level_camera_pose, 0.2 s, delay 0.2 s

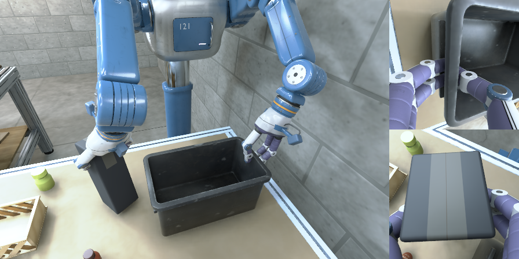R -218 356 378, -44 82 37, 64 0 77, 64, tips 0 -46 145, 12 35 146, -12 36 146. L 155 391 409, -38 91 -13, -87 -41 -29, 1, tips 0 5 144, 12 -13 146, -12 -13 145. Camera 516, 1 59 81, 100 -1 0
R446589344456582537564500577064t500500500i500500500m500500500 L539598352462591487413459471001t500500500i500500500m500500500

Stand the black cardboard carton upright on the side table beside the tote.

R445590344457582538565500576049t500513499i500493499m500493499 L539598352461591487413459471000t500492496i500506498m500504499
